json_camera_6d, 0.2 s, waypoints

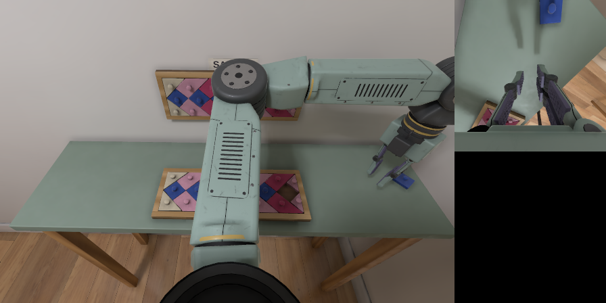R 382 53 541, -1 68 73, 54 62 -57, 25. Base. Camera 510, 0 -67 -74
{"arm": {"position": [0.382, 0.053, 0.541], "rotation": [0.845, -0.390, 0.367, 0.535, 0.622, -0.571], "gripper": 0.025}, "base": [0.000, 0.000, 0.000]}

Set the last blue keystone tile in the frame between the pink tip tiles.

{"arm": {"position": [0.433, 0.047, 0.554], "rotation": [0.962, -0.204, 0.182, 0.273, 0.712, -0.647], "gripper": 0.025}, "base": [0.000, 0.000, 0.000]}
